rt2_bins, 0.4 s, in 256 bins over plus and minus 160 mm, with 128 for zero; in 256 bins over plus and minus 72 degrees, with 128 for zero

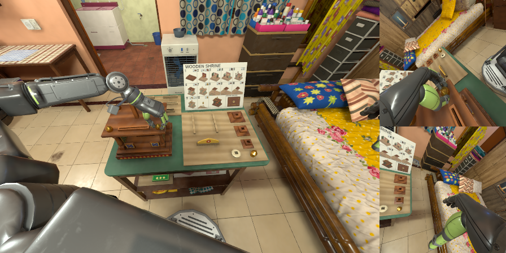R 410 -320 1182, 0 0 -100, 96 -26 0, 96, tips 15 -12 123, 21 106 124, 4 106 125, -13 107 122, -28 104 102. L 404 271 978, -1 0 -100, -26 96 0, 17, tips 15 -31 124, 24 -63 125, 6 -62 125, -10 -43 56, -22 -41 51. Base. Head 18 50. Camera 95 24 1417, 61 20 -77, 31 -95 0

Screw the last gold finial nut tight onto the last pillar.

0 128 128 128 128 128 128 0 128 128 128 128 128 128 128 128 128 128 128 128 128 128 128 128 129 128 128 128 43 249 127 131 129 128 126 129 128 126 129 128 128 128 128 128 128 128 128 128 128 128
